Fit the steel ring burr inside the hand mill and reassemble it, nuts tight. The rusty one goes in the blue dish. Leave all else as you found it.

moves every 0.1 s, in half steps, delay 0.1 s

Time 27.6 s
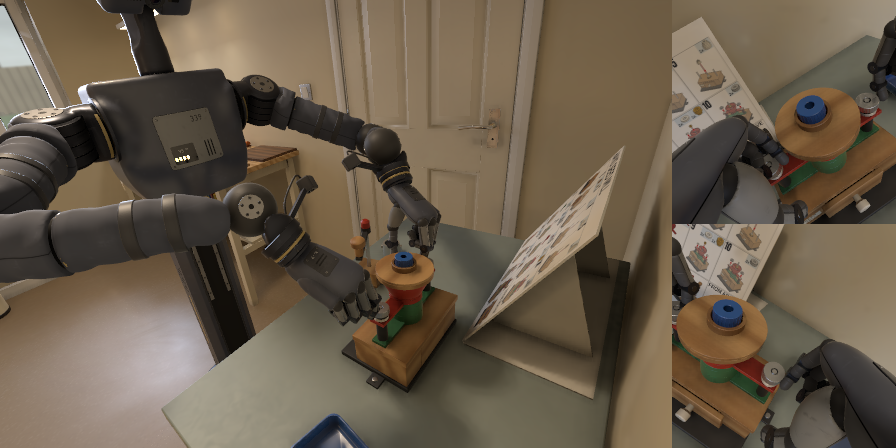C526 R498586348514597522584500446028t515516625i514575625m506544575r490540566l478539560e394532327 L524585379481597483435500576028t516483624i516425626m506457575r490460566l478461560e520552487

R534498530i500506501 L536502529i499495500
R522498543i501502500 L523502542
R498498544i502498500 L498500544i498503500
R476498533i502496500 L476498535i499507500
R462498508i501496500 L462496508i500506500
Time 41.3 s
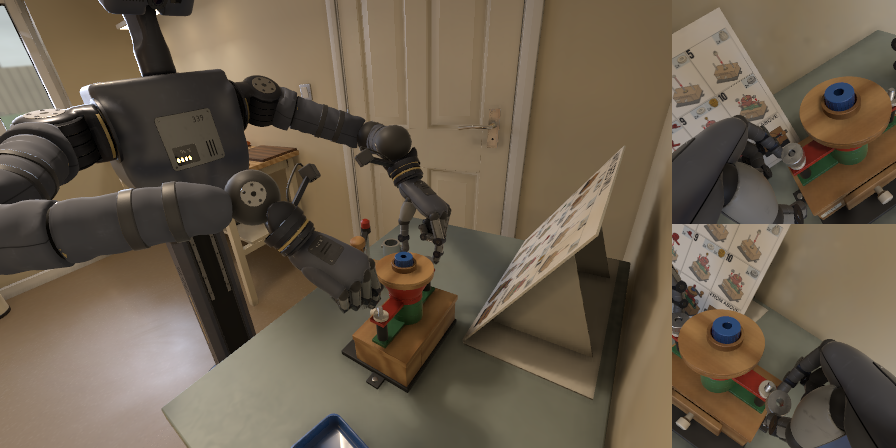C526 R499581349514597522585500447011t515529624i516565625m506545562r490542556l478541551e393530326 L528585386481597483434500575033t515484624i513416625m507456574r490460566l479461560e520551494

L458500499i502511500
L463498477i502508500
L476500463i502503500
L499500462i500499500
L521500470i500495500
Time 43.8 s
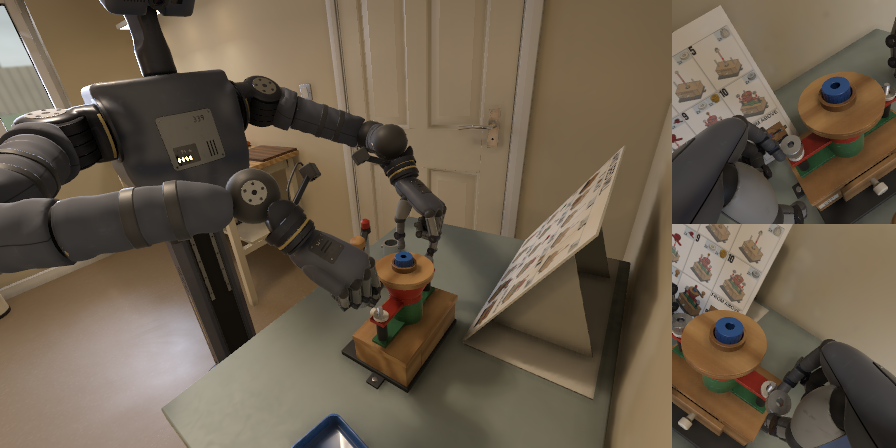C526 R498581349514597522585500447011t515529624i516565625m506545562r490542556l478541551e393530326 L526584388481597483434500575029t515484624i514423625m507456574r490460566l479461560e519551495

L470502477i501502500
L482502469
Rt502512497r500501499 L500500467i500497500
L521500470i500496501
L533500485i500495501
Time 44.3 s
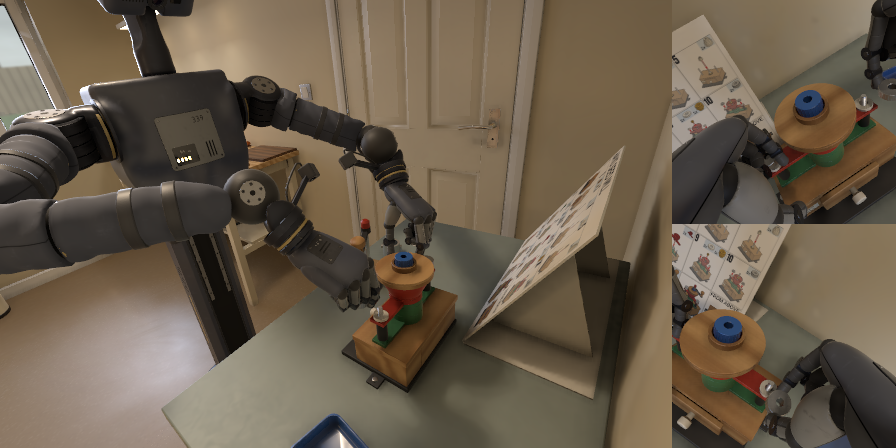C526 R498581349514597522585499447011t515529624i516565625m506545562r490543556l478541551e393530326 L523585380481597483434500575027t515484624i516427625m507456574r490460566l479461560e519553487

L538500503i500495500e506486506
L534500508i499497500
L528500503
L515500490i499503500
L508498483
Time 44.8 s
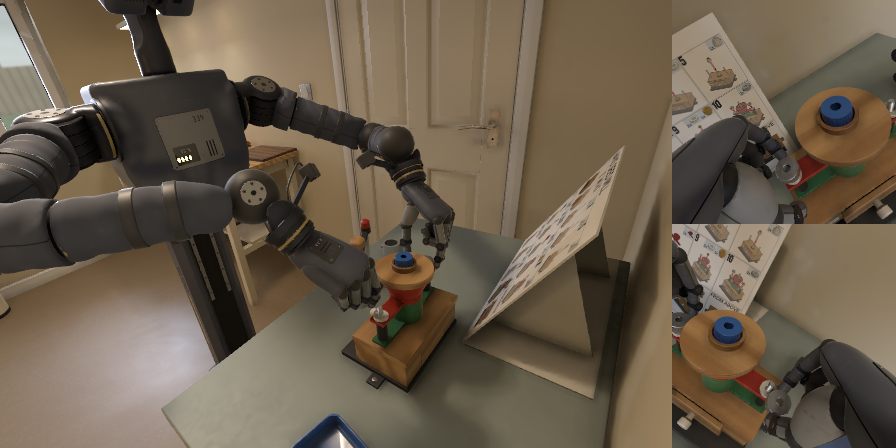C526 R498581349514597522585500447011t516529624i516565625m506545562r490543556l478541551e393530326 L530585379481597483434500575030t515484624i515421626m507456574r490460566l479461560e520551486

L502500484i500502500
L503500493
hold
hold
Lt500499500i500503500
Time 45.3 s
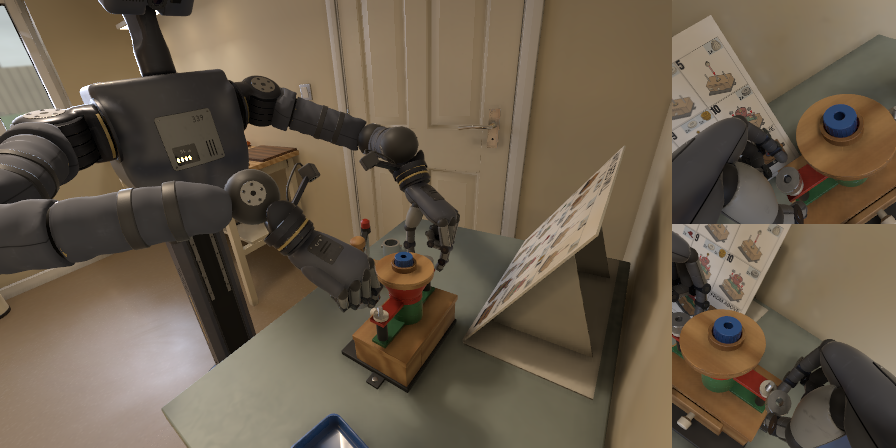C526 R498581349514597522585500447011t516529624i516565625m506545562r490543556l478541551e393530326 L531585377481597483434500575029t515484624i515423626m507456574r490460566l479461560e520551484

L498500501t500495500i500506500
Li500506500
L501500502t500496500i500506500
Lt500496500i500507500
Lt500496500i500507500
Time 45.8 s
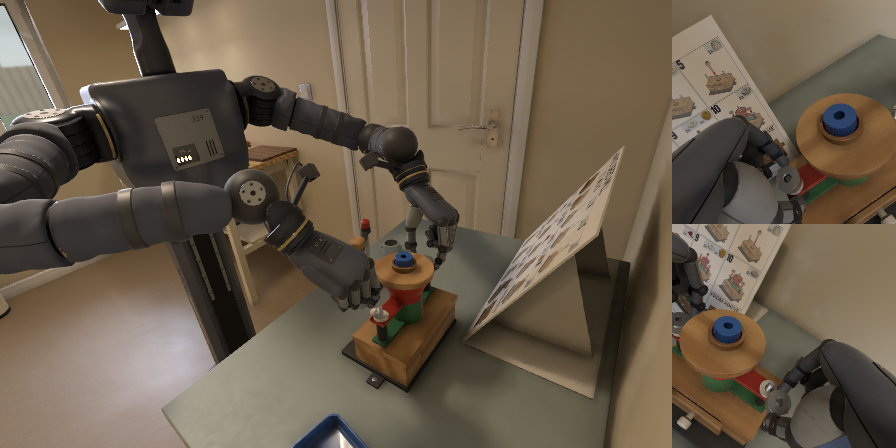C526 R498581349514597522585500447011t516529624i516565625m506545562r490543556l478541551e393530326 L531585378481597483434500575021t515479624i515431626m507456574r490460566l479461560e520551484

Lt500496500i500507500
Lt500496500i500502499
Lt500496500i500501499
Lt500495500
Lt500495500
Lt500499499i500504499
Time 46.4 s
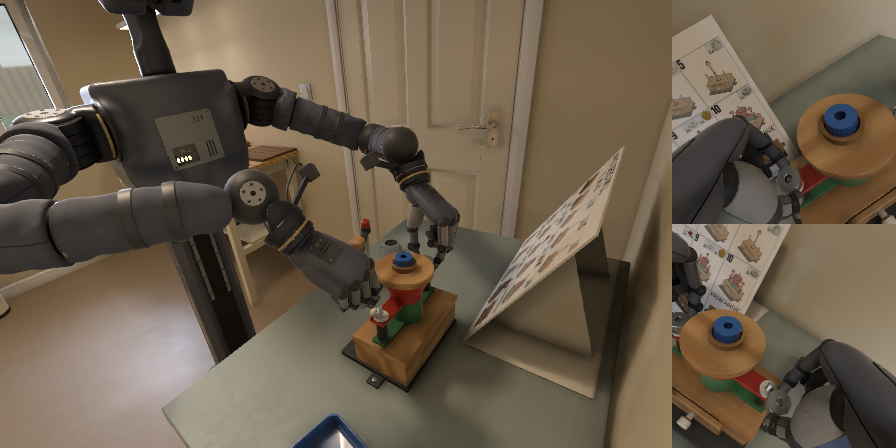C526 R498581349514597522585500447011t516529624i516565625m506545562r490543556l478541551e393530326 L531585377481597483434500575012t515472625i515433626m507456574r490460566l479461560e520551484

Lt500496498i501509498m500500499r500500498l500500499
Lt501491498i502513497m500500497r500500497l501500497
Lt501489497i502513496
Lm500500497r500500497l501499497
L498498501i502512497m500500497r500500497
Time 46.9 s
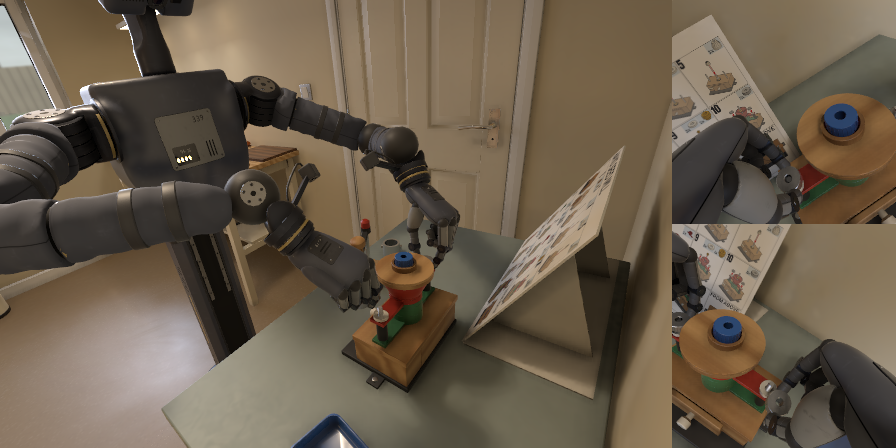C526 R498581349514597522585500447011t516529624i516565625m506545562r490543556l478541551e393530326 L531585377481597483434500575011t515471624i515435625m507456571r490460563l479461557e520551484

Lm500500497r500500497l500500498
Lt501490498m500500497r500500497l500500498
hold
Lm500500497r500499497l500499498
hold
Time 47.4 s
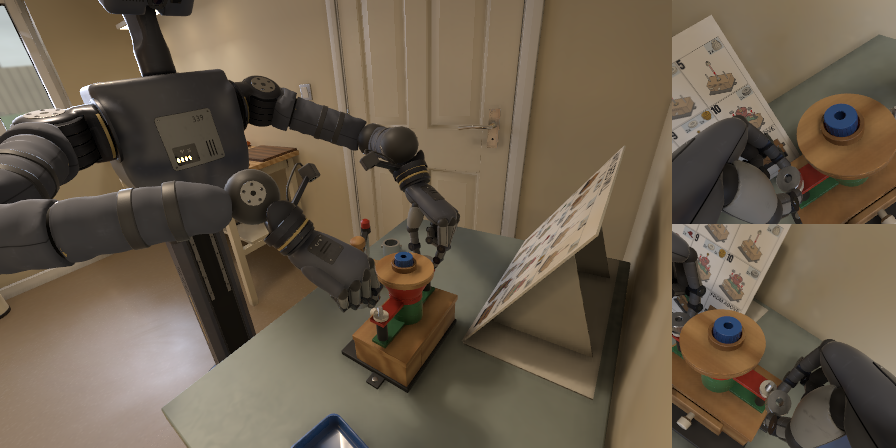C526 R498581349514597522585500447011t516529624i516565625m506545562r490543556l478541551e393530326 L531585377481597483434500575011t515471624i515435626m507456567r491460559l479460554e520551484

Lm500500497l500499498
L498498501m500500497r499499498
hold
hold
R487510502 L498484501m500499499r500498499l500499499
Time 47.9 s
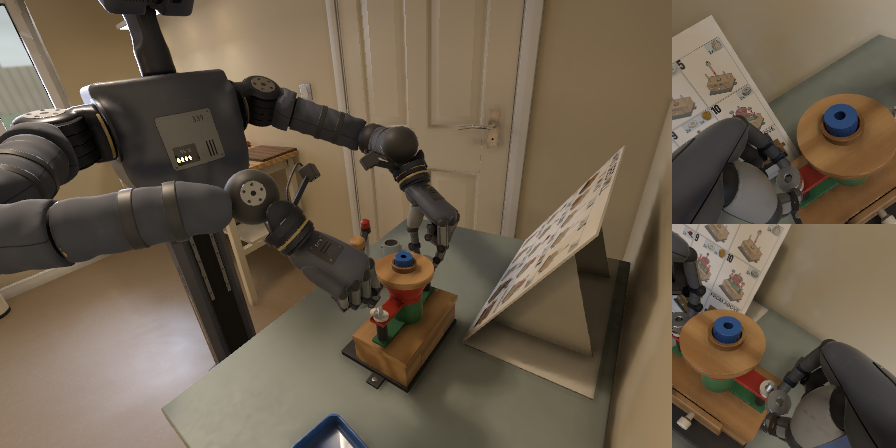C526 R498581349514597522585500447011t516529624i516565625m506545562r490543556l478541551e393530326 L531585377481597483434500575011t515471624i515434626m507456563r490458556l478459552e520551484

R471522503500498500500 L498468501
R453534502500496500500 L498446501
R445540503500496500500 L491430501
R437546503500496500500 L463422503500494500500
R436552504500494500500 L428434504500486500500
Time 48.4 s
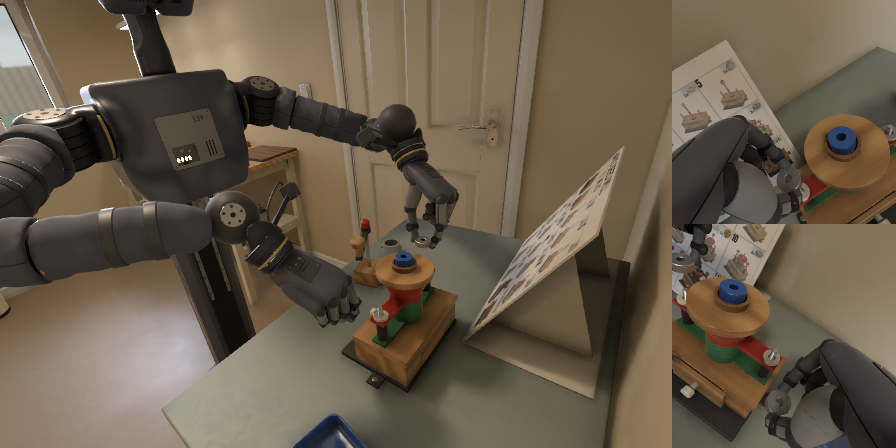C526 R487590350513597522586499449011t516529624i516565625m506545562r490543556l478541551e383534324 L527570378481597483433500574011t515471624i515435626m507455562r490457555l478458551e522547483

R434552505500494500500 L395470505500480500500
R434552505501494502500 L374508505500474500500
R433552504501494502500 L365530503501472502500e480536448
R435552503 L365536503501474502500
R442546503502496499500 L366542505500474500500
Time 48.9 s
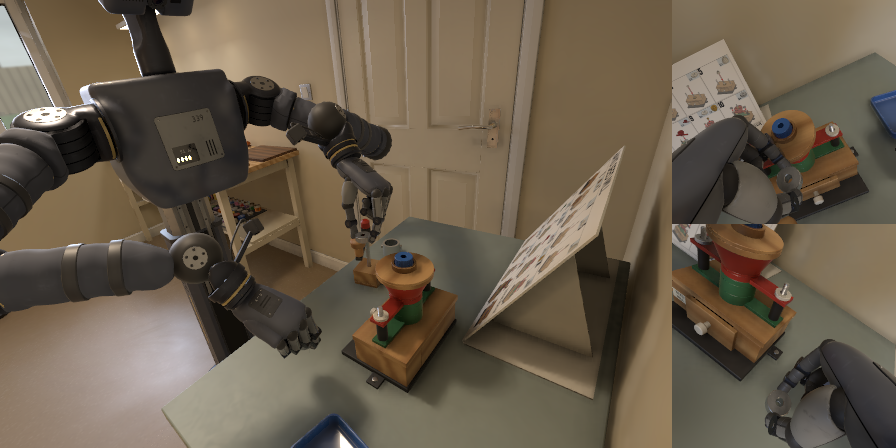C526 R469604351512597523589500454011t516529624i516565625m506545562r490543556l478541551e367539324 L496571379485597478418500558011t515471624i515435626m507455562r490457555l478458551e518553471

R449542503500496500500 L373552508500474500500
R461534502500496500500 L398576505501478502500e447558446
R472528502 L427604503503486501500e455556482
R487520502 L463624503e466550518
R494516502 L487630502e475542538
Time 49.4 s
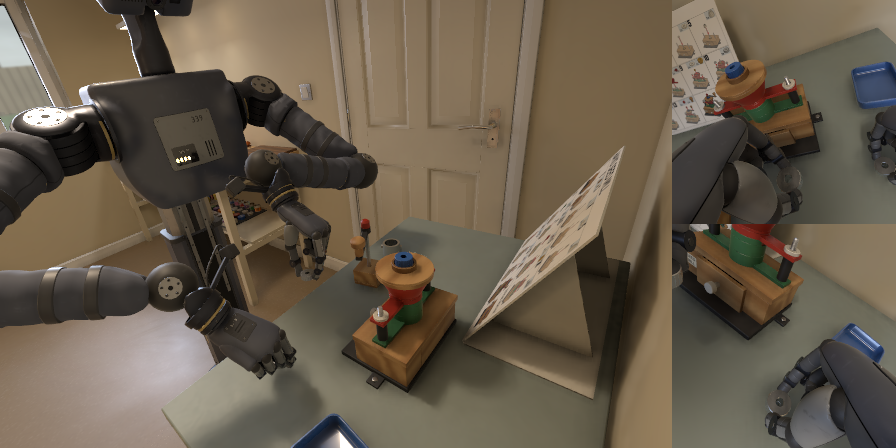C526 R460613351512596523590500456011t516529624i516565625m506545562r490543556l478541551e359542325 L473594380489597477410500544011t515471624i515435626m507455562r490457555l478458551e506568462

R498514501 L499618503e482532538
R498514501 L501598502e484524530
R500514500 L501566502t502490497e489516519
R500512500 L500538500e495508511
R500506500 L500516500
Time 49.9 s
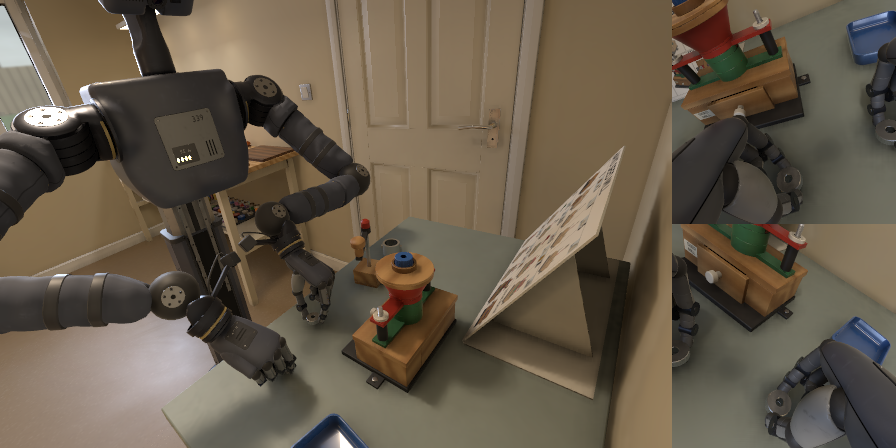C526 R459617351512597523590500456011t516529624i516565625m506545562r490543556l478541551e359544326 L473616380489597477410500544011t516471624i515435626m507455562r490457555l478458551e502574469

R500502500
hold
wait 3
Rt500511497 L502500499
hold
L502498499
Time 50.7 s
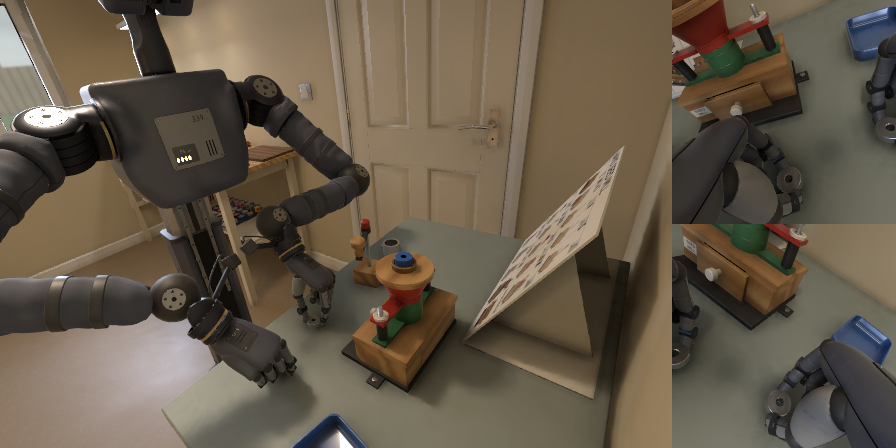C526 R459617351512597523590500456011t515529624i516565625m506545562r490543556l478541551e359544326 L473617380489597477410500544012t516471624i515435626m507455562r490457555l478458551e502574469

hold
hold
hold
Rt501506499i501494499 Lt501495499i501506499
Rt501500500i500499500 Lt500501500i500501500
Rt500498500i500501500 Lt500502500i500499500
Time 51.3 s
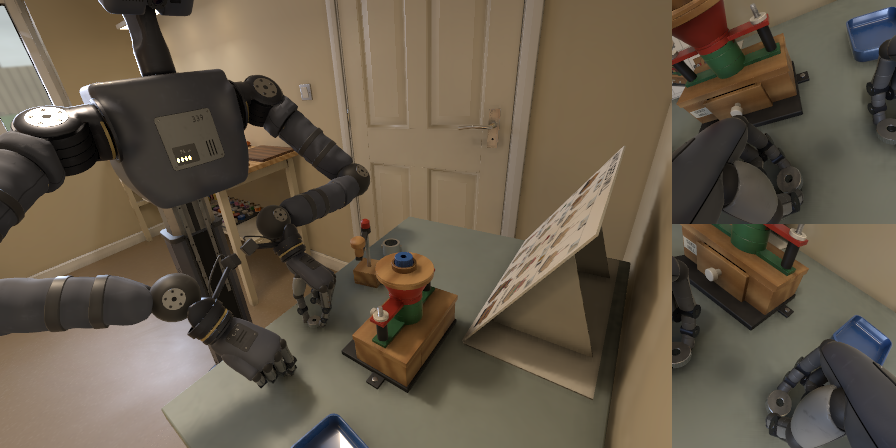C526 R459617351512597523590500456012t515528624i516566626m506545562r490543556l478541551e359544326 L473616380489597477410500544013t516472624i516434626m507455562r490457555l478458551e502574469

Rt500497500i500503500 Lt500502500i500497500
Rt500497500i500504500 Lt500503500i500496500
Rt500492500i500507500m500499503r500499502l500499501 Lt500507500i500492500m500501503r500501502l500501501
Rt500489500i500510500m500499507r500498506l501498505 Lt500511500i500489499m500501506r500504504l501503503
Ri500508500m500498507r500499504 Lr500501505l500501504
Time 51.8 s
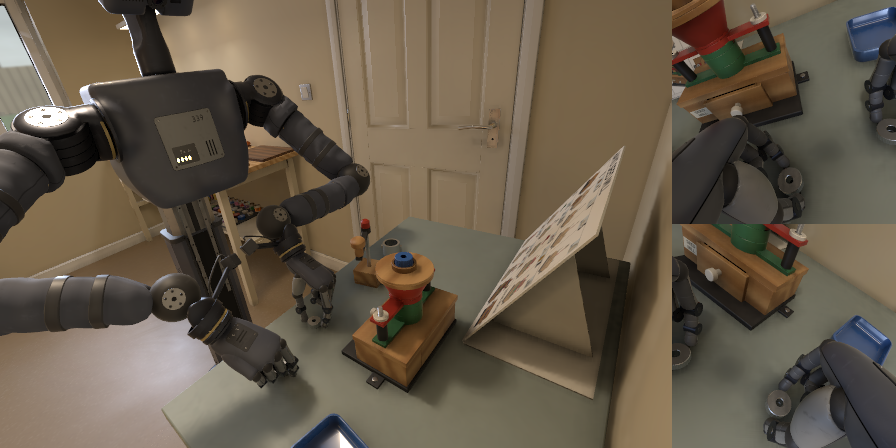C526 R459617351512597523590500456024t515520625i516574626m506544566r490541558l478540552e359544326 L473616380489597477410500544025t515480624i515426626m507456565r490459558l478460552e502574469

Rm500500506 Lm499500506r500501503l500501503
Rt500498500m500500505r500498503l500500502 Lm499500506r500499505l501501505
Rr500498504
Rl500500502 Lm500500503l501500504
R500486500r500500502 Lr500500502
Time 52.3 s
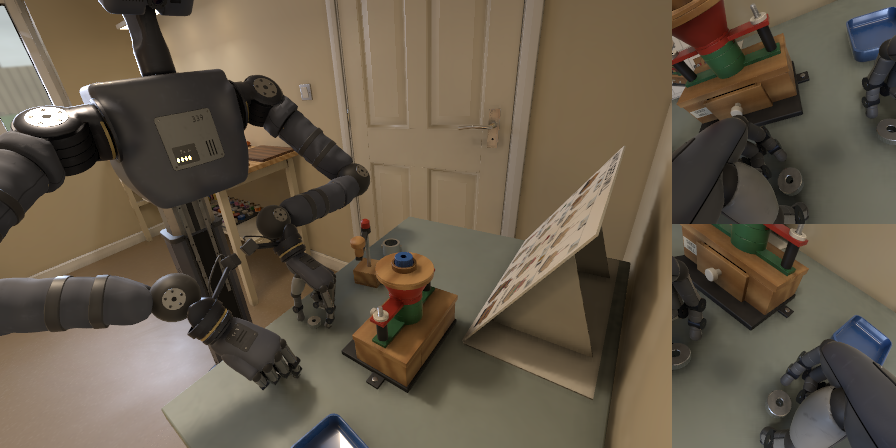C526 R459617351512597523590500456031t515515624i515579626m506543574r490539564l478539557e359544326 L473616380489597477410500544032t515486624i515421625m506456573r490459564l479461559e502574469

R500460500l500500502 Ll500500501
R514432496r500501501 Lr500501501
R536414488500502500500r500501501 Lr500501501
R568418479500506500500r500501501l501500501 L500486500
R598438471500512500500 L500462500
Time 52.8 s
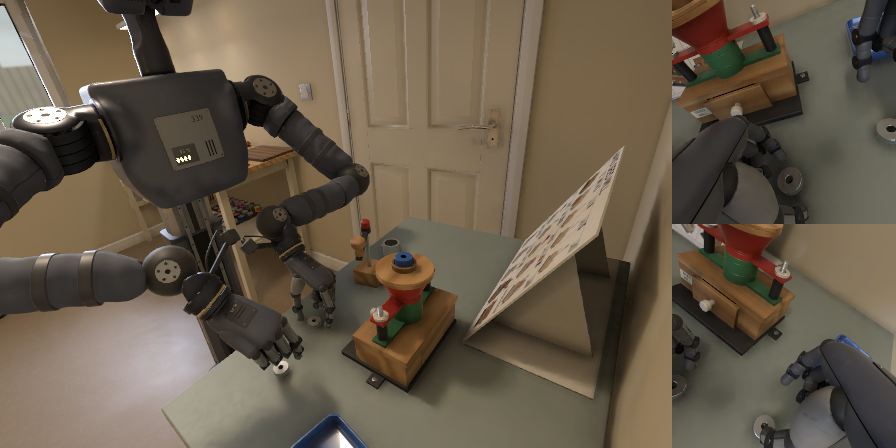C526 R467600349512596523589500454031t515514625i515579626m506543574r490540566l478539559e364537323 L473615380489597477410500544032t515486624i515421625m506456574r490460566l479461560e502574468

R618452468500514500500 L502432499
R622456470500516500500m500500501 L502404499e518474473
R617446487498518501500e611476515 L503384501e522466464
R607436513498522501500 L503376501500500500500e520462458
R585448527499520498500 L522382500500502500500e525456469
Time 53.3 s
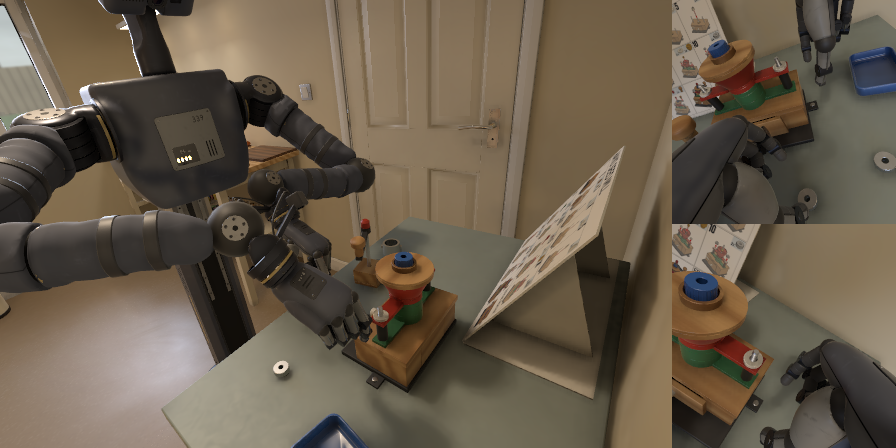C526 R497586344515597521581501441031t515514624i515579626m506543574r490540566l479539559e392532326 L474590380489597477410500544032t516486624i515421625m506456574r490460566l479461560e507567461

R558482529499516498500 L552394499500506500500e538448492
R530506521499510498500 L584420497500510500500e547446527
L608448496500514500500
R501502502500502500500 L621468494500516500500
L625476494500518500500
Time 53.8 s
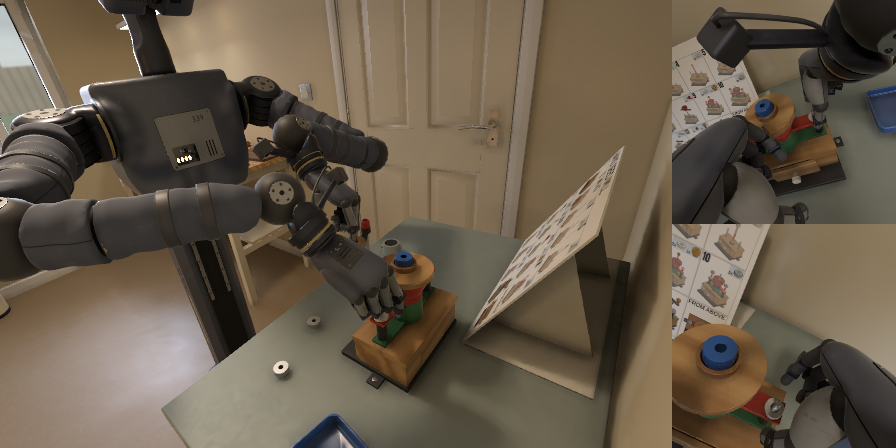C526 R505585349517597520575500434031t515514625i516579626m506543575r490540566l479539559e401532330 L496571379486597478415500553032t516486624i515421625m506456574r490460566l479461560e518554469

L626480495500518500500
L626484495500516500500
L615508496497514499500
L594548497497512499500
L564576498e495514525
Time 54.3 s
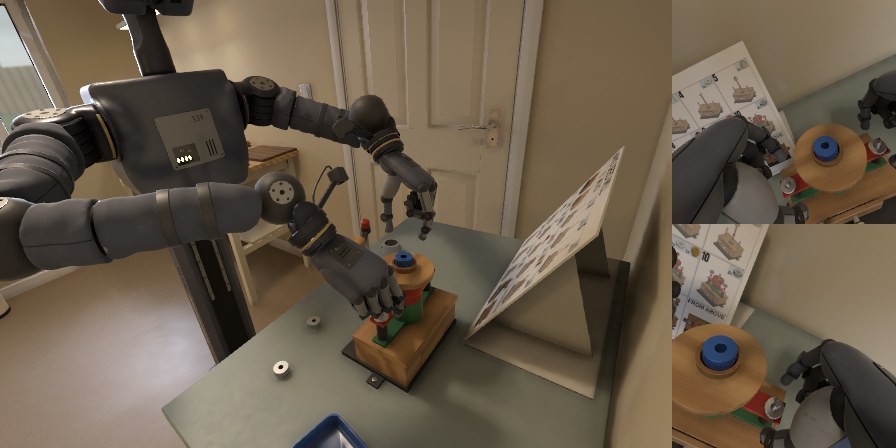C526 R505584349517597520575500434031t515514625i516579626m506543575r490540566l479539559e401532330 L527572378483597480423500564032t516486624i515421625m506456574r490460566l479461560e521549481

L529578500500502500500
L504558499
L497528499
L497508499
hold
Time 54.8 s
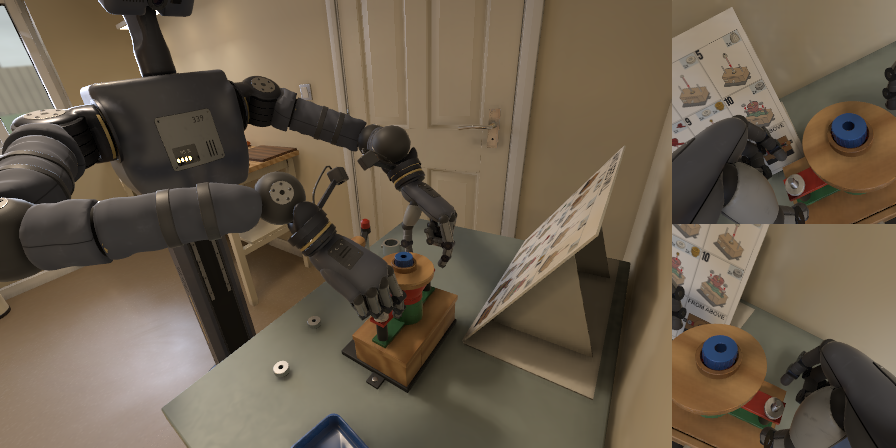C526 R505584349517597520575500434031t515514625i516579626m506543575r490540566l479539559e401532330 L531584378483597480424500565032t516486624i515421625m506456574r490460566l479461560e520552483

hold
hold
R500512500t500504500i499496500 L500512500t500496500i500504500
R502522499t500505500i499495500 L500522500t500495500
R502528499t500505500i500494500 L500528500499502498500t499495500i499504500
R502524499t500505500i500494500 L500526500t499496500i499504500
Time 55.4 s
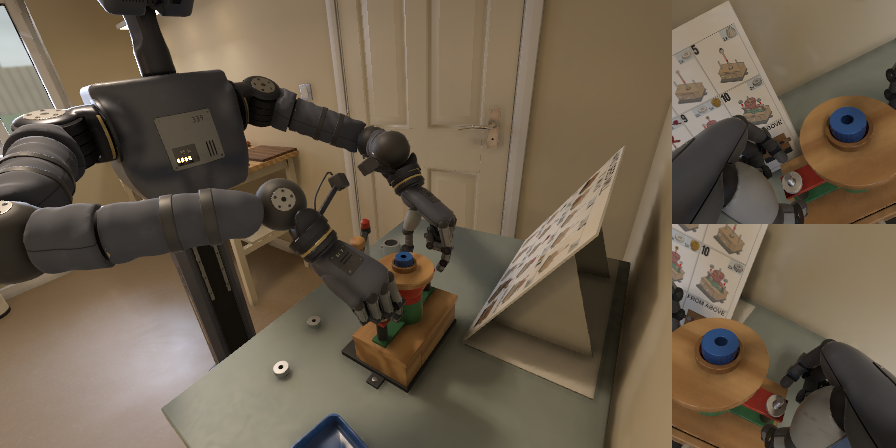C526 R506588348517597520575500434025t515519625i515574626m506543575r490540566l479539559e402534331 L531588377483597480424500566026t515481624i515425625m506456574r490460566l479461560e519553484

R500518500t500504500i500494500 L500520500t500496500i500504500
R500512500t500504500i500494500 L500510500t500496500i500504500
Rt500505500i500494500 L500504500t500496500i500504500
Rt500505500i500493500 Lt500496500i500504500
Rt500505500i500493500 Lt500496500i500504500
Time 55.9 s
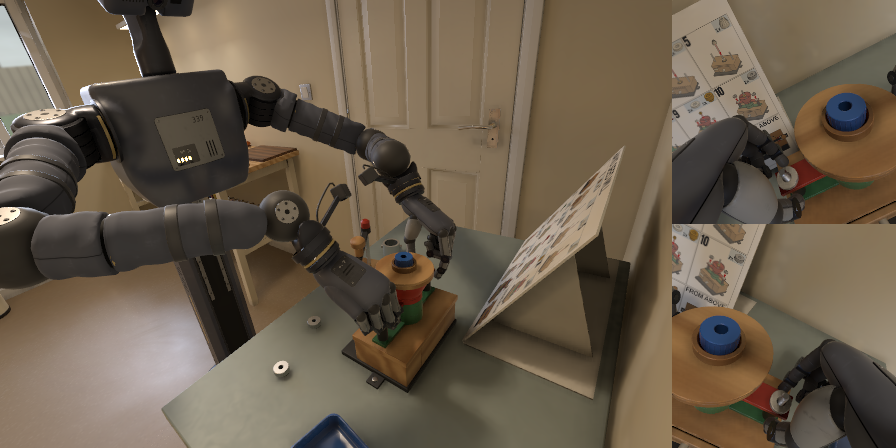C526 R506591348517597520575500434014t515526625i515565626m506543575r490540566l479539559e402536331 L531591377483597480425501566017t515476624i515430625m506456574r490460566l479461560e519554484

Rt500505500i500499500 Lt500496500i500504500
Rt500506498i501492497m500500499 Lt500496500i500504500
Rt501512496i502485495m500500497r500500497l500500498 Lt500496500i500504500
Rt502517494i504480493 Lt500499500i500501500
Rt502517495i503481494m500500497r500500497l501500497 Lt501494498i501506498m500500499r500500499l500500499
Rm500500497r500500497 Lt501487496i502512496m500500497r500500497l500500497
Rm500500497r500500497l501501498 Lt501483495i502516495l501500497
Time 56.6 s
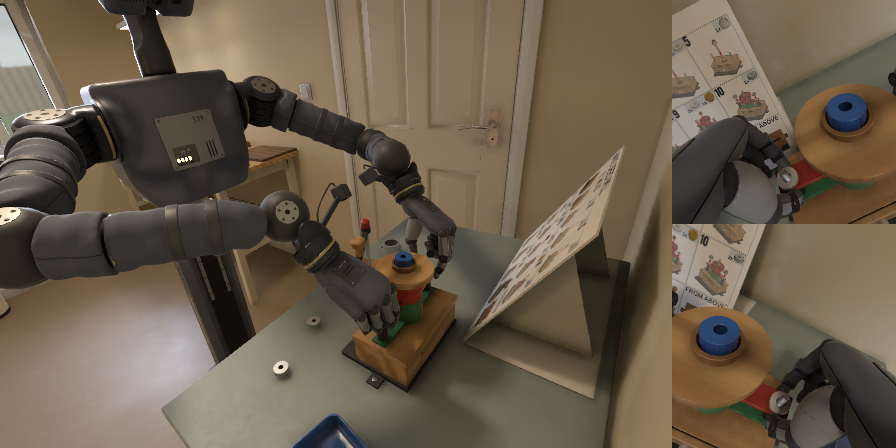C526 R506591348517597520575500434011t515527624i515563626m507543571r490540563l479539557e402536331 L531591377483597480425501566011t515471624i515434625m506456573r490460566l479461559e519554484

R499498503m500500497r500500497l500500498 Lm500500497r500500497
Lm500500497r500500497l501499497
Rm500500497r500501497l500500498 Lm500500497r500500497
Lm500500497r500500497l500500498
Rm500500497r500501498l500501498 Lm500500497r500500497l500500498
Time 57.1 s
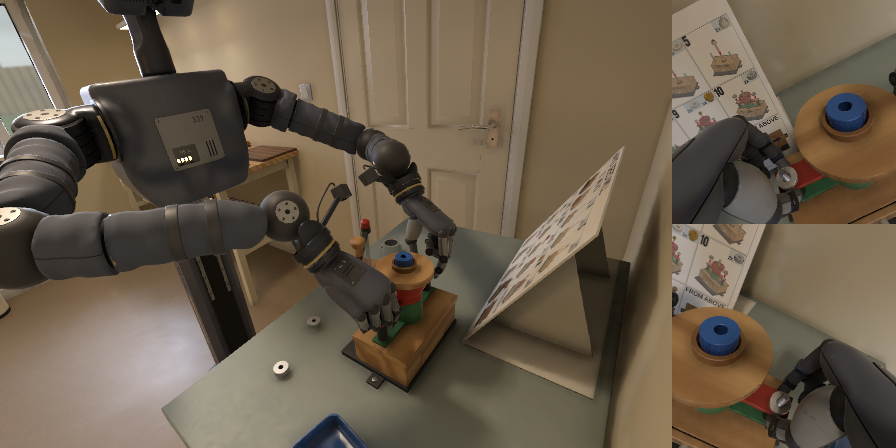C526 R506591348517597520575500434011t515527624i515563626m507544567r490541559l479540553e402535331 L531591377483597480425501566010t515471624i515435625m506456568r490460560l479460554e519554484

hold
R497486502m500501498r499501498l500501499 L498488501t502484495m500500497r500499498l500499498
R497468502 L498470501
R498452501 L500452500
R498444501 L498444501m500499498r499499499l500499499
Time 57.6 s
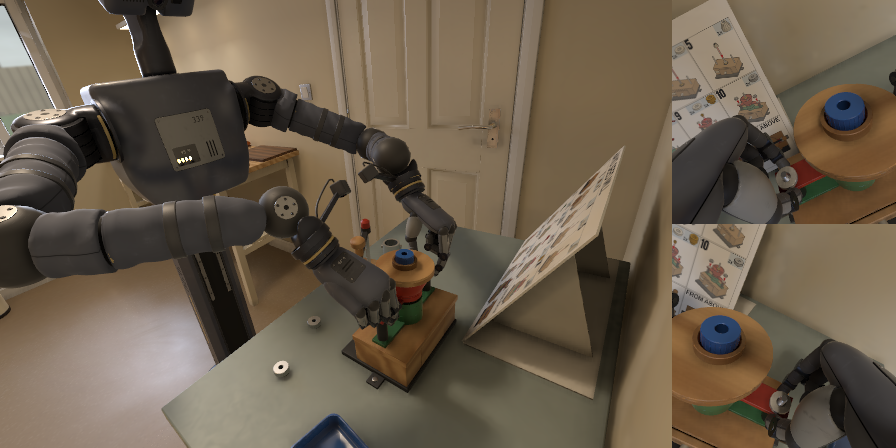C526 R506587349517597520575500434011t515528624i515563626m507545564r490542556l478541552e401533330 L531587377483597480425501566010t515470624i515435625m506456564r491459557l479460552e519553484

R484448487500494500500 L480448492502494499500
R461458459498486501500 L447458470500486500500
R434470448500482500500 L414470464500482500500r500499499e493506440
R413480459502482499500 L391480476500482500500e487510441
R404488485500482500500 L382488499502482499500e483518453
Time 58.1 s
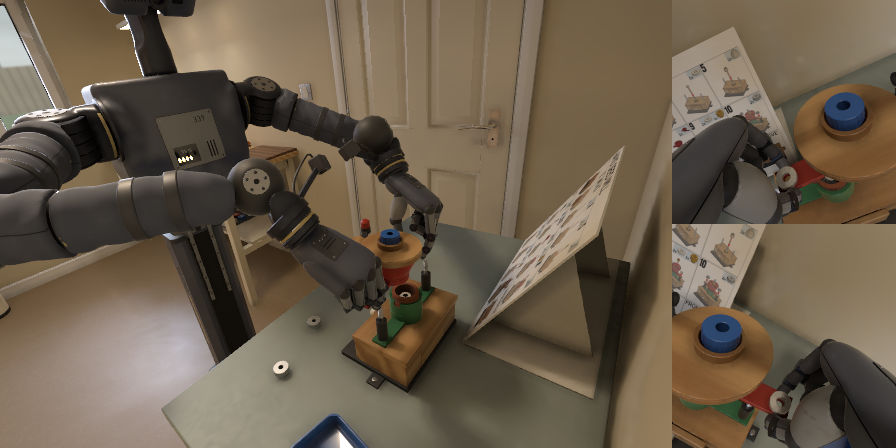C526 R496577341515597521581500442011t516527624i515563626m507545563r490542556l478541552e387527324 L518576372485597479419501558010t515470624i515435625m506455562r490458556l478459551e519553473

R401490510500484500500 L383492520500486500500e481522460
R403494524501488502500 L388494531501488502500
R403496528501490502500 L390496537501490502500
R408510528501490502500 L393510535500490500500
R414534526500490500500 L401534532502492499500
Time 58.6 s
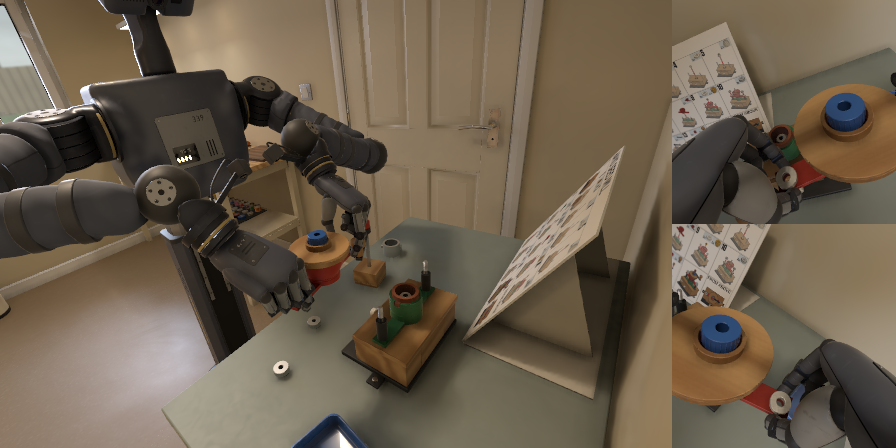C526 R470575345513597522588499452011t516527624i515563626m507545563r490542556l478541552e363526321 L488574378488596476412501547010t515470624i515435625m506455562r490458556l478459551e513560463

R432562521500492500500 L424564526503494501500e467540490
R461588514 L458588516e476536518
R486604507501498502500 L486604507e480534535
R499608503 L498610504e483532540
R500600500 L498602501e484528534
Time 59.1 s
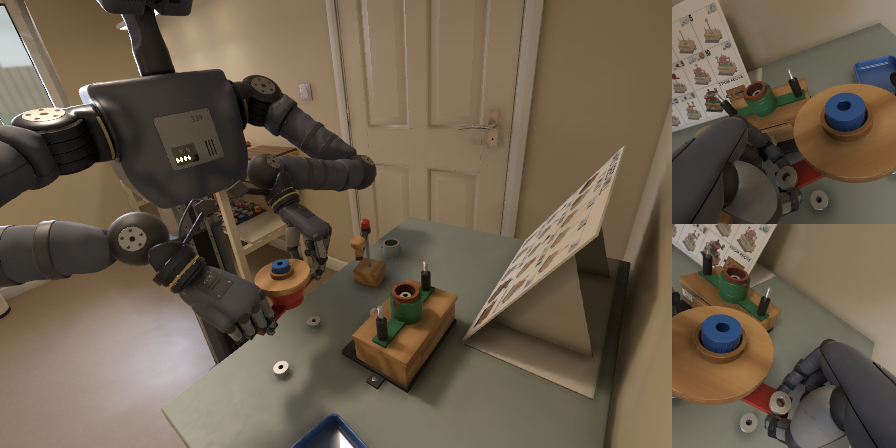C526 R458595348511597523590500457011t516527624i515563626m507545563r490542556l478541552e355535323 L475595383489597477410500544010t515470624i515435625m506455562r490458556l478459551e506570467

R498586501 L498584501e486522526
R498558501 L498556501e491514518
R498526501 L500526500e496506508
R500504500500500500500
hold
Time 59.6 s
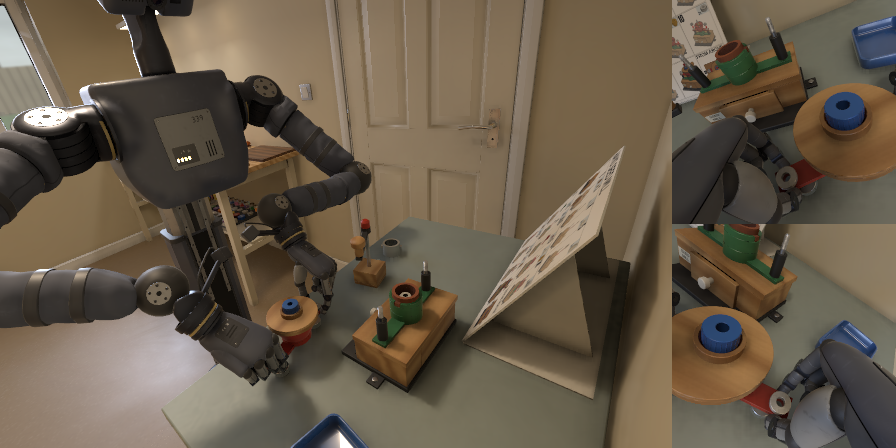C526 R458612348511597523590500456011t516527624i515563626m507545563r490542556l478541552e356541325 L475611383489597477410500544010t515470624i515435625m506455562r490458556l478459551e504573471

hold
R502508499499500498500 L500508500499498498500
R503518498498498497500 L498516501498496497500
R502520499498498497500 L498520501498498497500
R500514500 L500514500
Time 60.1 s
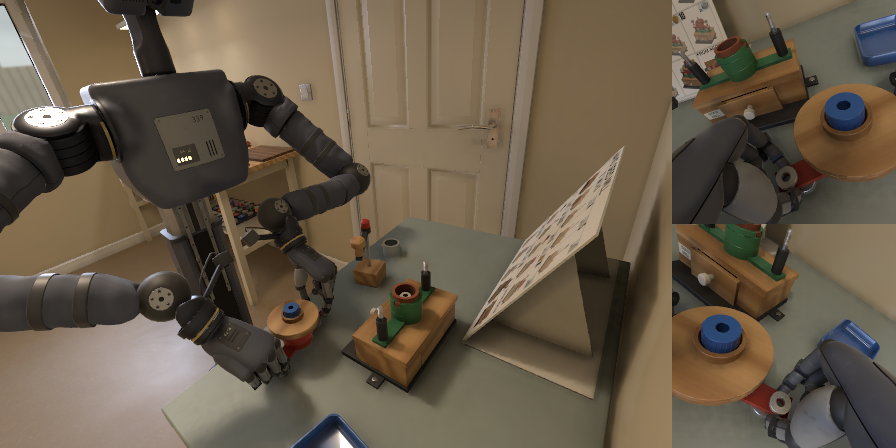C526 R458614348512597523590498457011t516527624i515563626m507545563r490542556l478541552e356543326 L474613383491597476410502543010t515470624i515435625m506455562r490458556l478459551e503574471

L500508500
R498502501
hold
Rt500517495i503481493m500501499r500501500l500501499
R500498500
Le479520509
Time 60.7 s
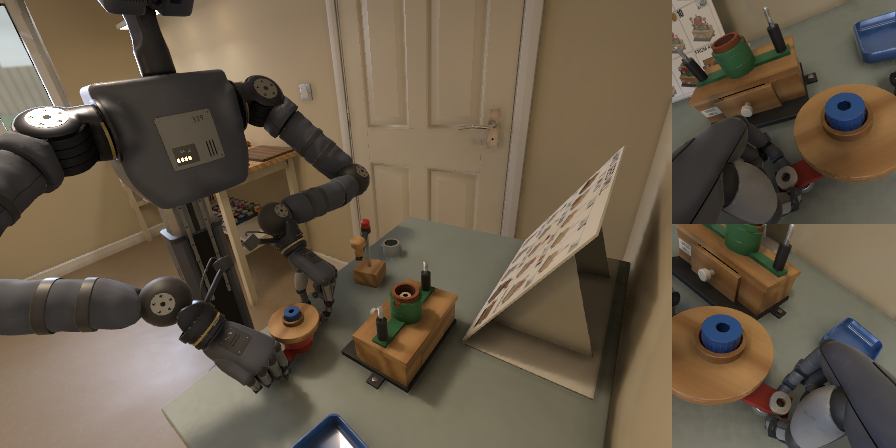C526 R458616348513597522590498457012t515527624i515563626m507545563r490542556l478542551e356544326 L475615382491597476410502543010t515470624i515435625m506455562r490458556l478459551e502575472

Le455540523
Le441550527
Le436548526
Le431546522
Le427542520
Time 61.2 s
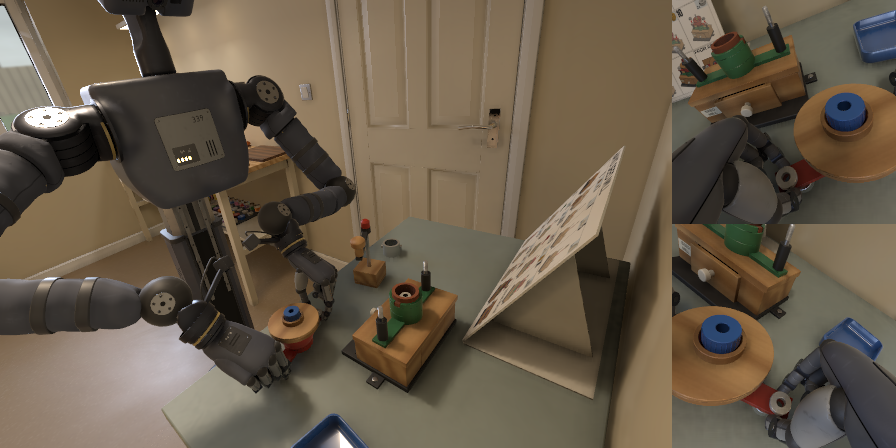C526 R458615348513597522590498457012t515527624i515563626m507546563r490543556l478542551e356544326 L475615382491597476410502543010t515470624i515435625m506455562r490458556l478459551e488586478

Le423538518
Le422534513
Le445522508
hold
hold
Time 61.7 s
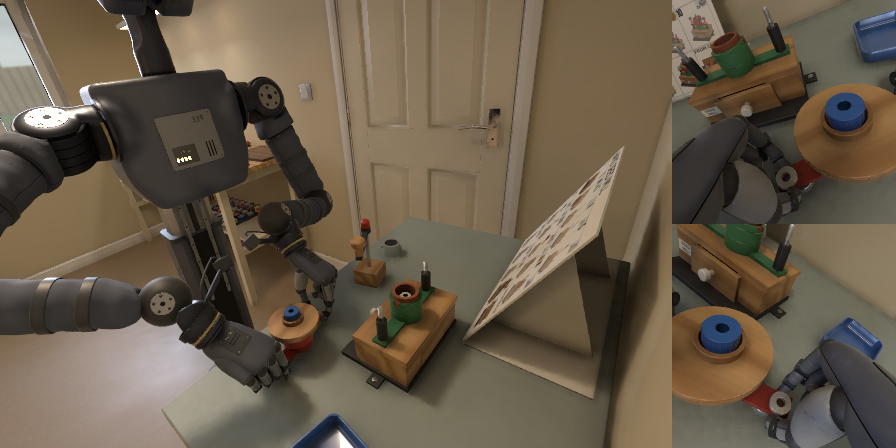C526 R458616348513597522590498457012t515527624i515563626m507546563r490543556l478542551e356544326 L474615382491597476410502543010t515470624i515435625m506455562r490458556l478459551e473593481

hold
hold
Rt500513497i502486495 Lt501488497i502512497r500499500
Rt500504499i501495499 Lt500496499i500504499r500499500
Rt500499500i500501500 Lt500501500i500499500r500501500
Rt500498500i500502500 Lt500502500i500498500r500501500
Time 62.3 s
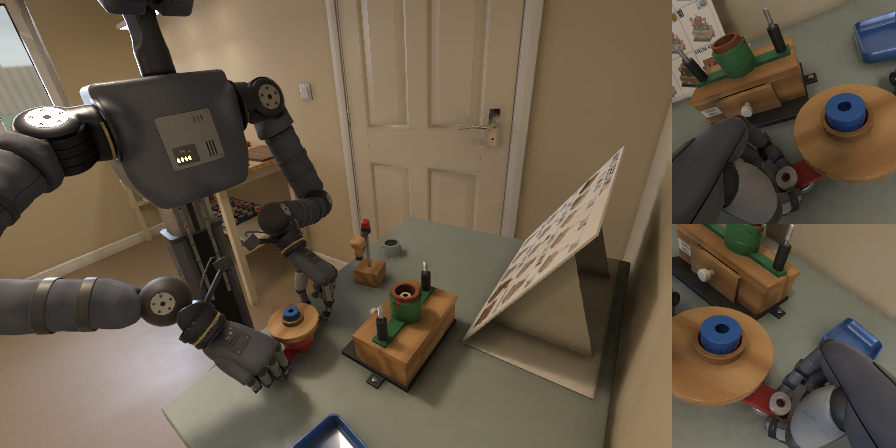C526 R458616348513597522590498457013t515526624i515563626m507546563r490543556l478542551e356544326 L475615382491597476410502543012t515471624i515434625m506455562r490457556l478459551e473593481

Rt500497500i500503500 Lt500503500i500497500
Rt500496500i500504500 Lt500504500i500496500
Rt500489500i500513500m500498504r500499502l501498502 Lt500513500i500488500m500501505r500500503l500500503
Rt500482500i500519499m500499506r500498506l500499503 Lt500520500i500481500m500501506r500501504l500501503
Rt500483500i500519499m500500506r500498506l501498505 Lt500518500i500484500m500500507r500501507l501502506
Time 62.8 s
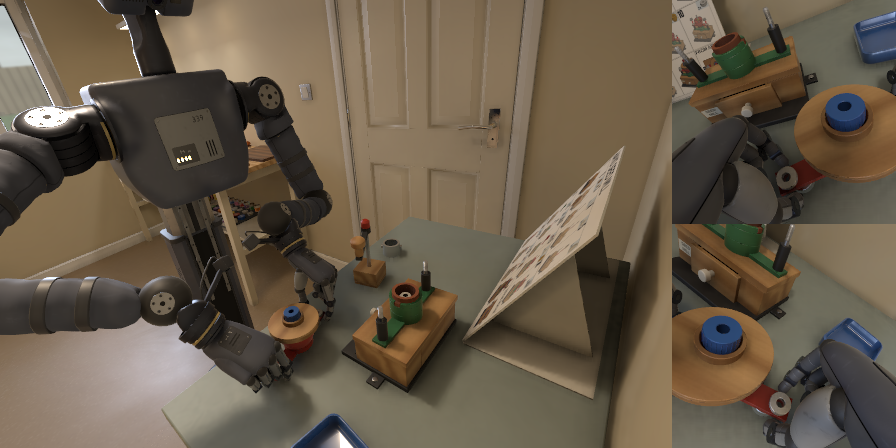C526 R458615348513597522590498457023t515520624i515570626m507545564r490542557l478541551e356544326 L475615382491597476410502543022t515478624i515427625m506456564r490458557l478459552e473593481

Rt500490500m499500506r500500502l500499503 Lm500500506r500501505
Ri500505500m499499505r500500502l501498503 Lm500500505r500501504l500500503
Rm500499504r500501503l501499503 Lr500500502l500500502
Lm500500502r500500502l500500502
Rm500500501r500500502
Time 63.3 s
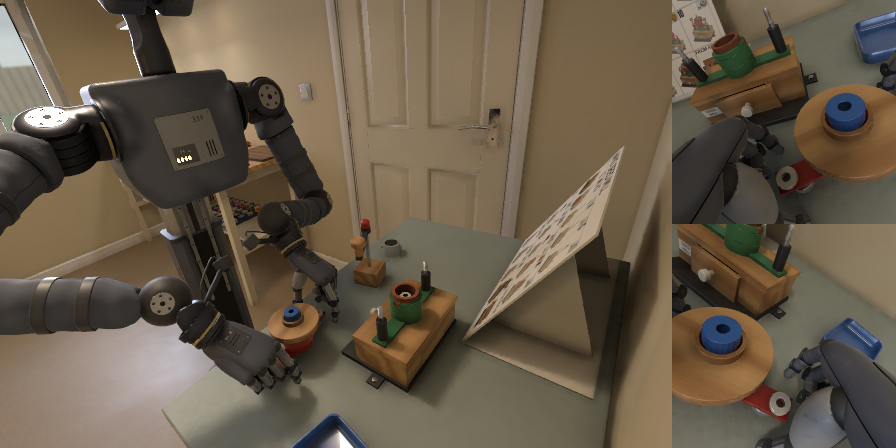C526 R458615348513597522590498457048t515504624i515590625m506543573r490541564l479539558e356544326 L475615382491597476410502543047t515496624i515411625m506456573r490460565l479461558e473593481

Rl500500501 L500496500
Rr500499501 L500474500
L500446500
L500414500
R500496500 L500390500e515490442
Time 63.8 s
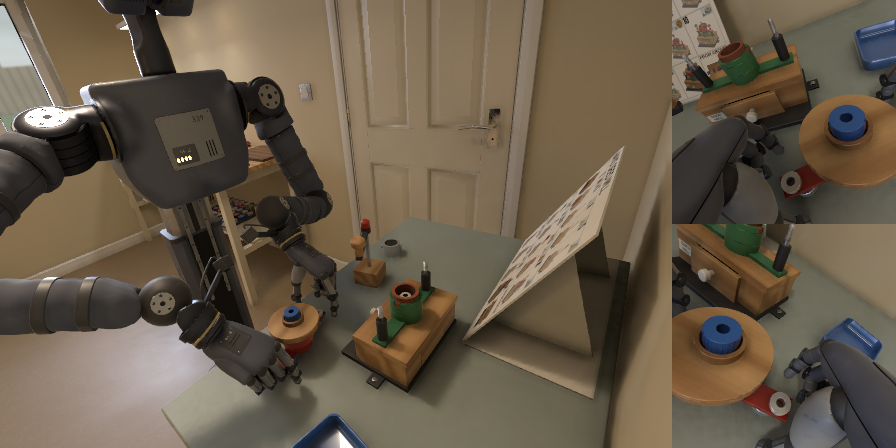C526 R458615348513597522590498457048t515504624i515590625m506543574r490540566l479539559e356544326 L475609382491597475410502543047t515496624i515411625m506456574r490460566l479461559e473593479

R500476500 L503378501e521482426
R500450500 L511376505502502499500e526476423
R504420502 L537390519505510497500e554464447
R511402509 L568412534507520496500e589452489
R534406533495500503500 L597444548508530494500e595454542
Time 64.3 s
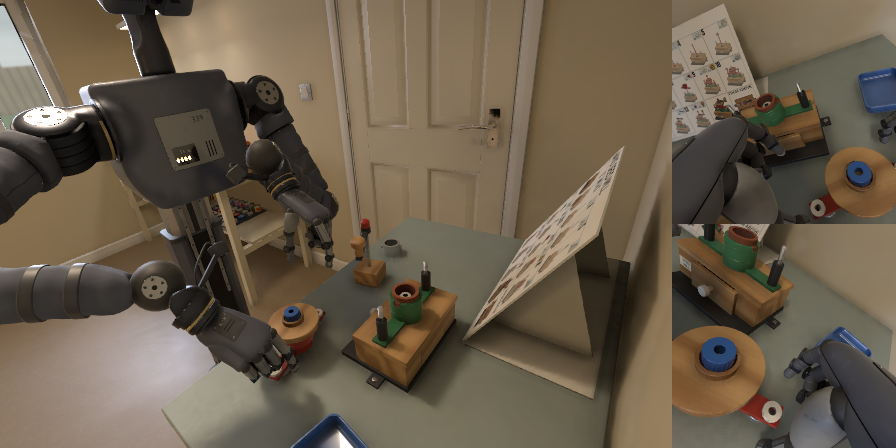C526 R459603348513597522590497457048t515504624i515590625m506543574r490540566l479539559e355537324 L480577385492597477412503547047t515496624i515411625m506456574r490460566l479461559e486585464

R561422556490500507500 L610472557509534492500
R585440566487500509500 L611486566509536492500
R598458565485500510500 L603490576509536492500
R609468548487502509500e646484521 L587488588509536492500
R615472532487502506500 L572488601509536492500
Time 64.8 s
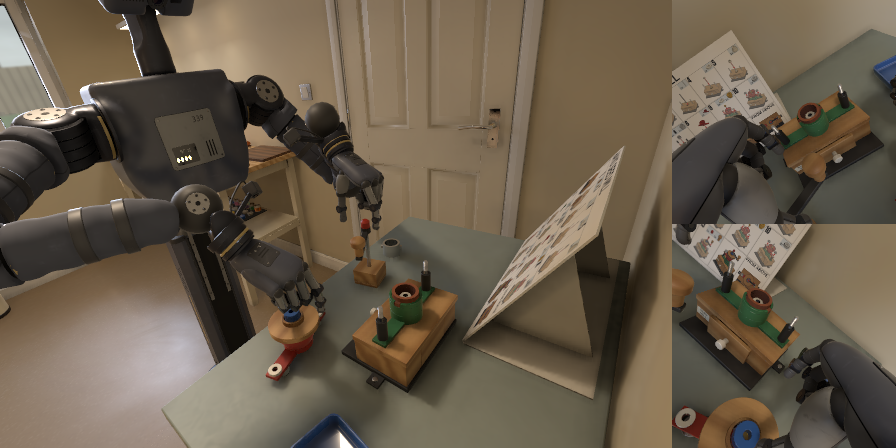C526 R478586362507599512590499457048t515504624i515589625m506543574r490540566l479539559e386533325 L507571402493599488431504573047t515496624i515411625m506456574r490460566l479461559e502575490

R618474515487500506500 L555488612507536493500
R619476505489500505500 L542492618507534493500e486458634
R618476496491500504500 L535504618509536492500e466464626
R611482494491500504500 L530522610511536491500e448478609
R582504494492502503500 L521560582507524496500e428506576
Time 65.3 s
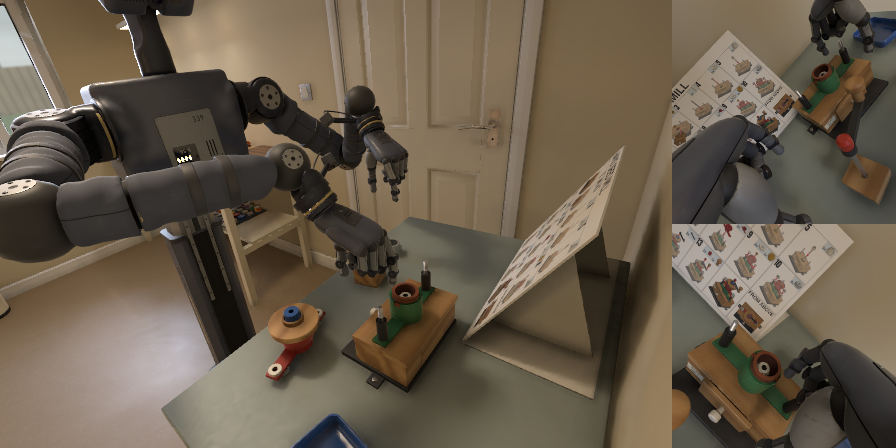C526 R509580364501600503590500457048t515504624i515590625m506543574r490540566l479539559e416527338 L521570433499600497459502591047t515496624i515411625m506456574r490460566l479461559e496566524

R550526496 L513598552503510498500e417532548
R521526496 L506620523e420540524
L501622504e432536509
L497604499e449528503
L498580501e464520500
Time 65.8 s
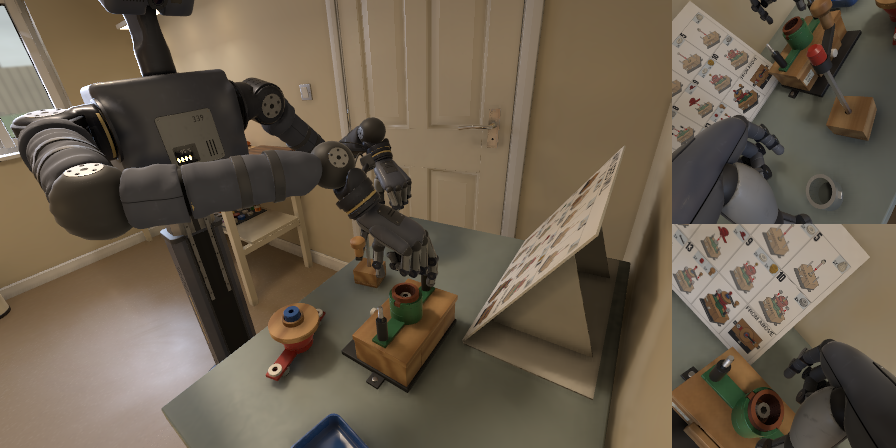C526 R518583363500600500590500456048t515504624i515590625m506543574r490540566l479539559e421529343 L523597442500600500466500594047t515496624i515411625m506456574r490460566l479461559e478574531

L498544501e480510499
L500514500e492504498
hold
hold
hold
